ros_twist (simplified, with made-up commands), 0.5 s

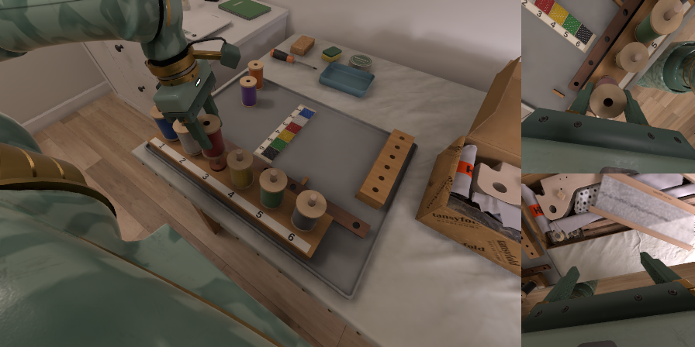R 537 -430 323, 0 0 -100, 0 -100 0, 110. L 373 296 158, 8 -18 -98, -91 -41 0, 51. Base. Head 36 57. Camera 196 42 460, 44 32 -84, 59 -80 0

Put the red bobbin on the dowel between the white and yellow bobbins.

right_twist: {linear: {x: 0.000, y: 0.000, z: 0.000}, angular: {x: 0.00, y: 0.00, z: 0.00}}
right_gripper: {position: 0.110}
left_twist: {linear: {x: -0.002, y: 0.002, z: -0.089}, angular: {x: -0.01, y: 0.01, z: -0.02}}
left_gripper: {position: 0.062}
cmd_vel: {linear: {x: 0.000, y: 0.000}, angular: {z: 0.000}}
head: {pan: 0.00, tilt: 0.00}
